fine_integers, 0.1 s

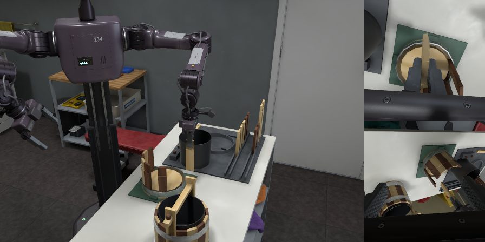R 538 -186 1216, -18 53 -82, -86 32 40, 110. L 490 350 1056, 0 0 -100, 88 -47 0, 8. Base. Camera 1660 -6 1778, -86 24 -45, 27 96 -1
53753,-18564,121566,-15326,24372,8686,11000,49032,34983,105566,26915,16182,7,848,0,0,0

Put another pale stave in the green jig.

53774,-18595,121538,-15327,24371,8691,11000,51769,29268,105420,23408,20947,-21,0,0,2,1
